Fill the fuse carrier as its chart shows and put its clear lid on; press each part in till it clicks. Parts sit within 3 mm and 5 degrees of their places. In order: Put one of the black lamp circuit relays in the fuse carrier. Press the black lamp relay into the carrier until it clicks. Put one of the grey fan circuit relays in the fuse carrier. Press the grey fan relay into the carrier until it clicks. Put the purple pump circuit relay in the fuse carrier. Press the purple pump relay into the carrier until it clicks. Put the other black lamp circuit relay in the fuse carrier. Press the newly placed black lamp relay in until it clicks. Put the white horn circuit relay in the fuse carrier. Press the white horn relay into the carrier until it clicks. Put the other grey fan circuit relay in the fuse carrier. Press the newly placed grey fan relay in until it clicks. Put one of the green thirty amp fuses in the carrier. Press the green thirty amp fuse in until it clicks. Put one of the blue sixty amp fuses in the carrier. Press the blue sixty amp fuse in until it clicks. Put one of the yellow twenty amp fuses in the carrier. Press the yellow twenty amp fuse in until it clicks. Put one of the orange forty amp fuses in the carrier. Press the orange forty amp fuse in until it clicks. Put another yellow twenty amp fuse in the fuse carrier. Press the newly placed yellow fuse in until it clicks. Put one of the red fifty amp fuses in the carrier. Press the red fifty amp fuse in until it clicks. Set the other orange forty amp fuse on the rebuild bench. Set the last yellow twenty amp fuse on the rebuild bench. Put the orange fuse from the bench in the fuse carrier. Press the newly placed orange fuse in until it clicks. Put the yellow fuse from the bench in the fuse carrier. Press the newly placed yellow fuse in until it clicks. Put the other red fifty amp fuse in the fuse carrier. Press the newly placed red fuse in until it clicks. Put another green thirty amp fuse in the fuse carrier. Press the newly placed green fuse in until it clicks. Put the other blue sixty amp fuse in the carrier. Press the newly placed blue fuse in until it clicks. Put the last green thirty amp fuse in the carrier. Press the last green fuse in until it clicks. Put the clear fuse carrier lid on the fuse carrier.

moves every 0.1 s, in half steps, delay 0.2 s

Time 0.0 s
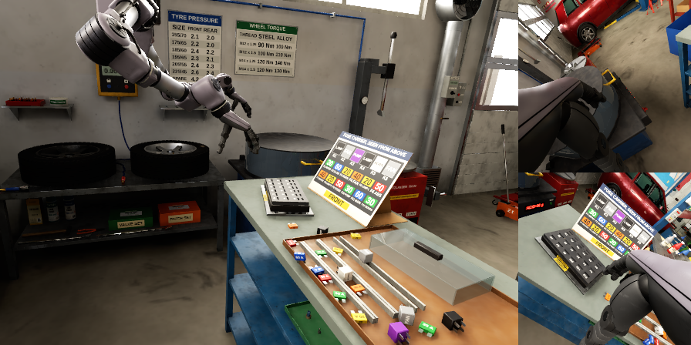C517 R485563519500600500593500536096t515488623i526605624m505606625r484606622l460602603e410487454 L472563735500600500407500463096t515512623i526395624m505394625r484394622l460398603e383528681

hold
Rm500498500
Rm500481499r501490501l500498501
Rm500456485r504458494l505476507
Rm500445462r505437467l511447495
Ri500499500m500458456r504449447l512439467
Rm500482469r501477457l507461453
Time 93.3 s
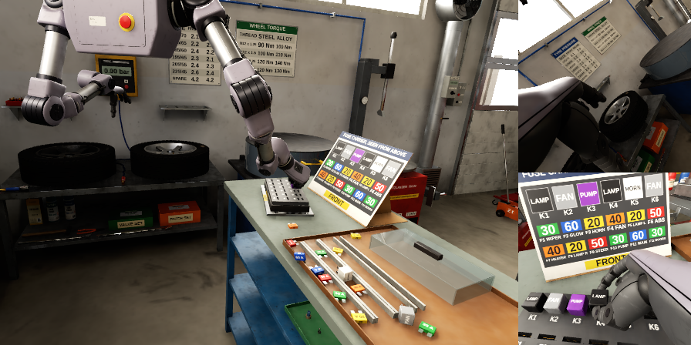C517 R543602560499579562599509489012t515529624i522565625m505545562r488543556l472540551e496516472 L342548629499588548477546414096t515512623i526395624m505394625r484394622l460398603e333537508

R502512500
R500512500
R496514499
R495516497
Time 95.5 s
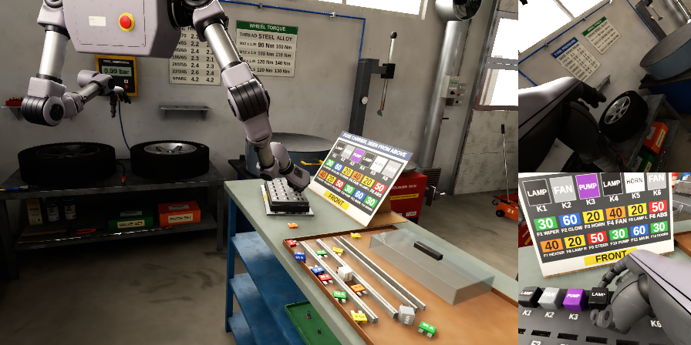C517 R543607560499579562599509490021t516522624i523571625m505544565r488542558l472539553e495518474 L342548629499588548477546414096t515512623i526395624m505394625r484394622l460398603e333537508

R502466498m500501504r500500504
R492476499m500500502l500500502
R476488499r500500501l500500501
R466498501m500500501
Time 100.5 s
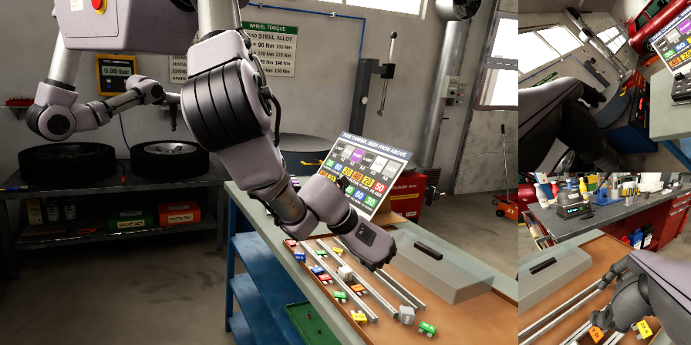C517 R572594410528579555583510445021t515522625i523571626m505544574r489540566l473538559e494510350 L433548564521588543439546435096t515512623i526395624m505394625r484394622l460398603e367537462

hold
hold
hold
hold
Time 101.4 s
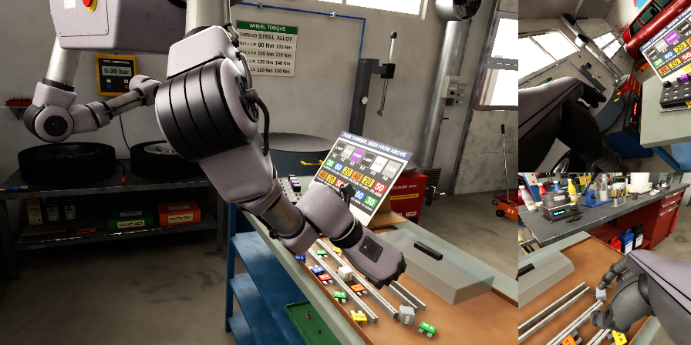C517 R571594399530579554581509442021t515522625i523571626m505544574r489540566l473538559e490510339 L438548558523588542437546438096t515512623i526395624m505394625r484394622l460398603e369537457

R503516532494472513500t500499500
R501518534494466515500
R499518535496464513500
R498520539497462510500
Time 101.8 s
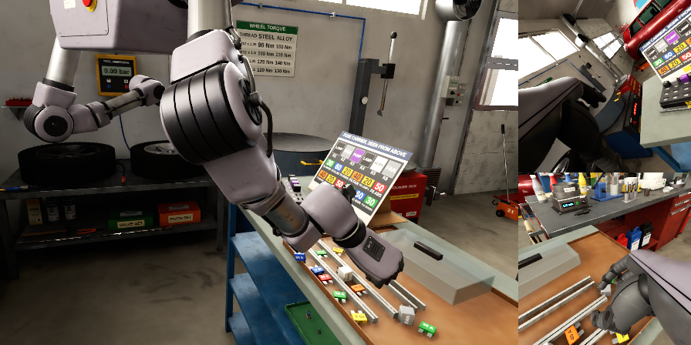C517 R571597403519582555586512451021t515522624i523571626m505544574r489540566l473538559e492512341 L438548558523588542437546438096t515512623i526395624m505394625r484394622l460398603e369537457

R497520537499462506500
R497518535501462504500
R494518531502464502500
R492516529504466499500
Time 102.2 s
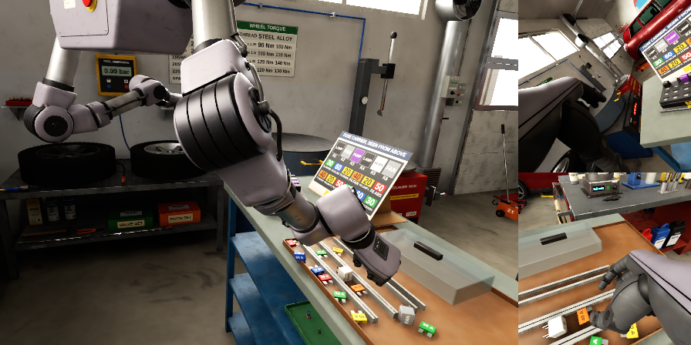C517 R570601411499583555595518475022t515521625i523571626m505544574r489540566l473538559e495515344 L438548558523588542437546438096t515512623i526395624m505394625r484394622l460398603e369537457

R492516527503468495500
R494514525505470491500
R492514525505474491500
R491512523505476491500
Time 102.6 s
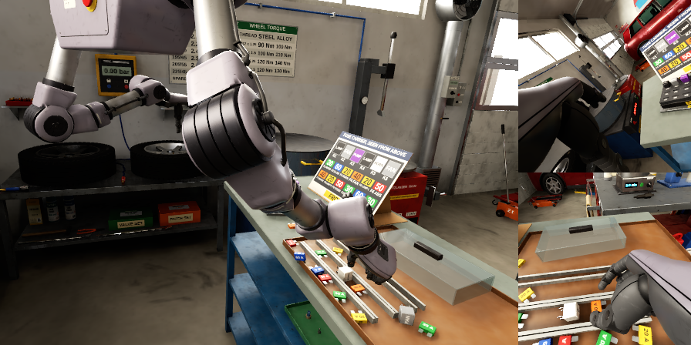C517 R568604417485582556598518499022t515521625i523571626m505544574r489540566l473538559e496518347 L438548558523588542437546438096t515512623i526395624m505394625r484394622l460398603e369537457

R493510521505480491500
R494508517503484492500
R495506509501492494500
hold
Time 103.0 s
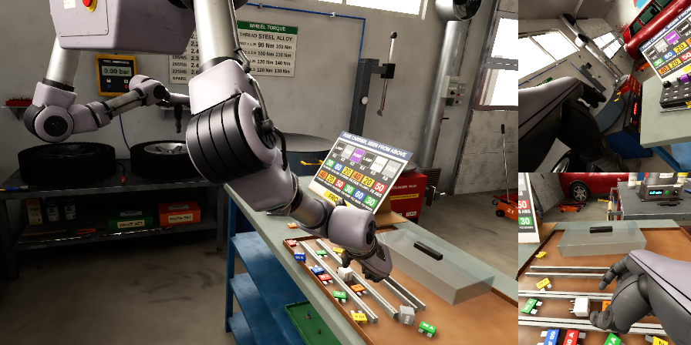C517 R566607422481581556598512516022t515521625i523571626m505544574r489540566l473538559e496520350 L438548558523588542437546438096t515512623i526395624m505394625r484394622l460398603e369537457

hold
hold
hold
hold
R500500502
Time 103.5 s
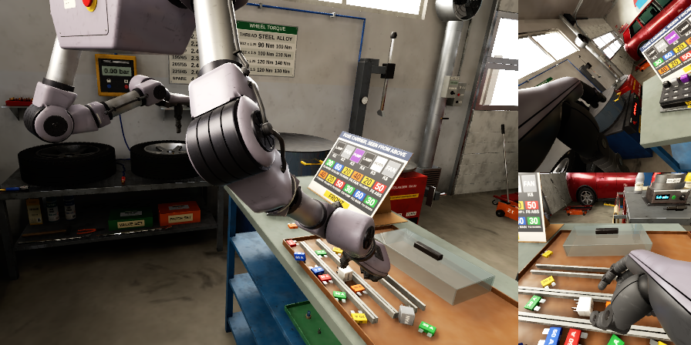C517 R565607423481581556598509520022t515521625i523571626m505544574r489540566l473538559e496521351 L438548558523588542437546438096t515512623i526395624m505394625r484394622l460398603e369537457

hold
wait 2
R498516512500490500500
R498532527500482500500
R498534539
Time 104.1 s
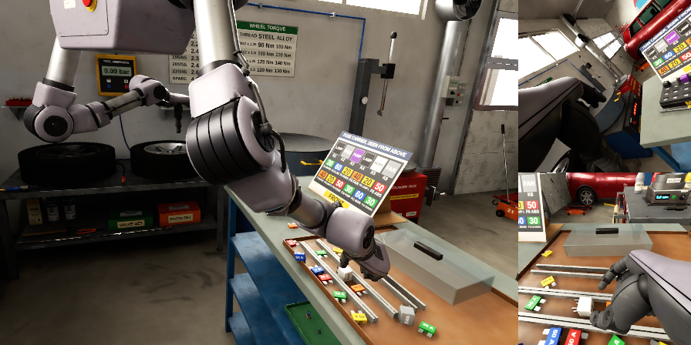C517 R565608423481581556598509520022t515521625i523571626m505544574r489540566l473538559e496521351 L438548558523588542437546438096t515512623i526395624m505394625r484394622l460398603e369537457

R497532533500494502500
R495528521
R500524512
R501516506
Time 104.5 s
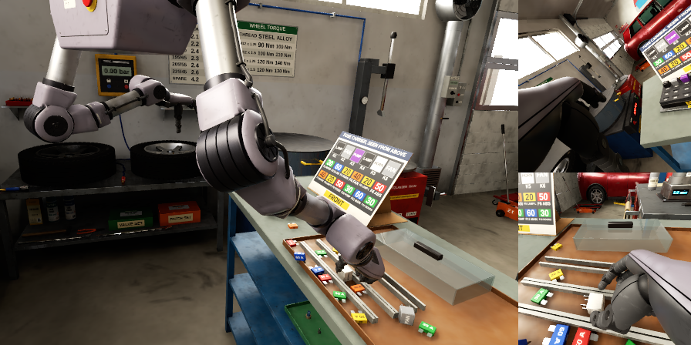C517 R564615430476580554596509528022t515521625i523571626m505544574r489540566l473538559e498526358 L438548558523588542437546438096t515512623i526395624m505394625r484394622l460398603e369537457

R500510502
R500506500
hold
hold
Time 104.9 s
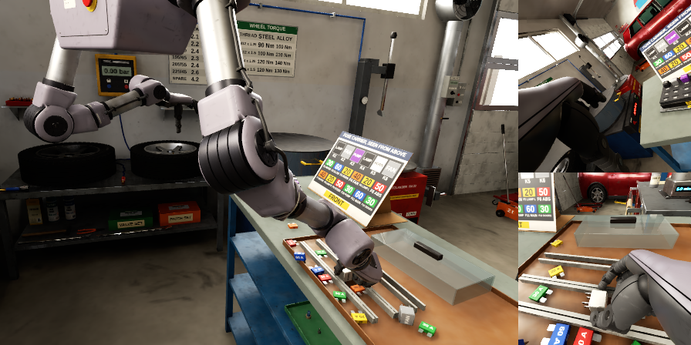C517 R564618431476581554595509528022t515521625i523571626m505544574r489540566l473538559e498528362 L438548558523588542437546438096t515512623i526395624m505394625r484394622l460398603e369537457

Ri500501500
Rt500503500i500497500
Rt500506500i500494500
Rt500501500
Rt500507498i499493498
R500500500t500508498i499491497m500500498r500500499l500500499
R498496500t500508498i499491497m500500497r500500497l500500498
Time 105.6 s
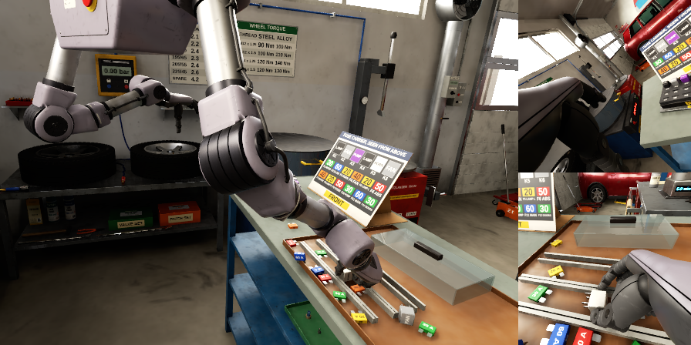C517 R565618431476581554596509528018t515523625i522569626m505544574r489540566l473538559e498529362 L438548558523588542437546438096t515512623i526395624m505394625r484394622l460398603e369537457

R500490500t501508499i500493498m500500497l500500497
R500480500t501509498i499492498m500500497r500500497
R502470500t501510498i499491498m500500497r500500497l500500498
R500458500t502511497i499489497m500500497l500500498
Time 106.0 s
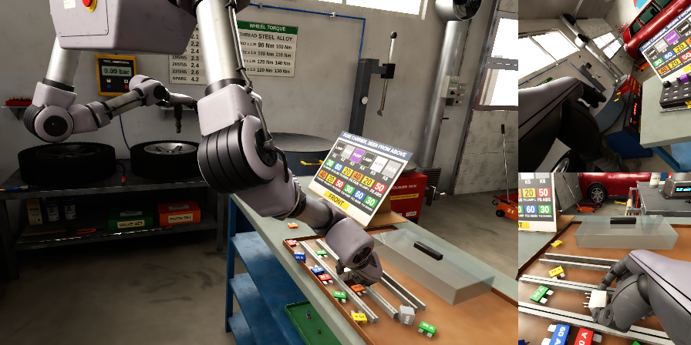C517 R564617431476581554596509528013t515527624i522565625m505544571r489540563l473538557e498528361 L438548558523588542437546438096t515512623i526395624m505394625r484394622l460398603e369537457

R500456500i499488497m500500497r500500497l500500498
R498468500t503511498m500500497r500501497l500500498
Rt503514496i499485495m500500497l500501498
R500498500t502511497i499488496m500500497r500501498l500501498
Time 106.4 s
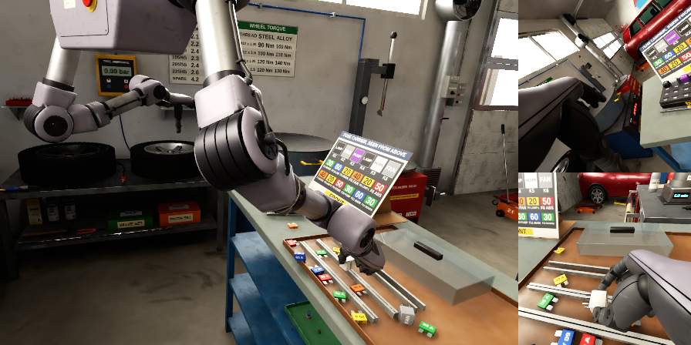C517 R565608431476581554596509528012t514528624i522565625m505544567r489540559l473538554e497525356 L438548558523588542437546438096t515512623i526395624m505394625r484394622l460398603e369537457

Rt502512497r500501498l500501498
Rm500501498
Ri499489497r500501499l500501499
R505496495492498501500
R514490488476496503500
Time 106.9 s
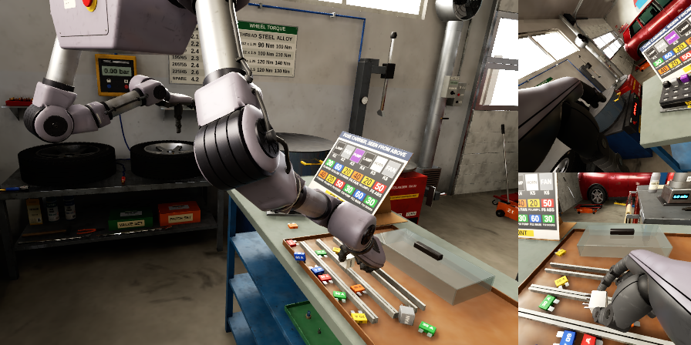C517 R565608431476581554596509528012t514527624i522564625m505544564r488542556l473539552e498524355 L438548558523588542437546438096t515512623i526395624m505394625r484394622l460398603e369537457

R523484480460498504500
R528484472448502504500t503513497i499487496r500501500
R529486463441510500500t503516496i498484494
R528490458435518497500t503519495i498481493
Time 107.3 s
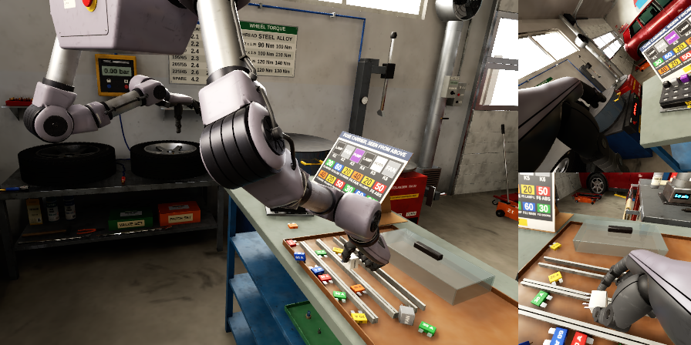C517 R567606428474587541595515528013t514527624i522565625m505545563r488542556l472540551e500523355 L438548558523588542437546438096t515512623i526395624m505394625r484394622l460398603e369537457

R524492454432526494500t503521494i498479492
R519490453430530490500t504524492i498477490
R513488452432532490500t506526491i498474489
R509486450432534492500
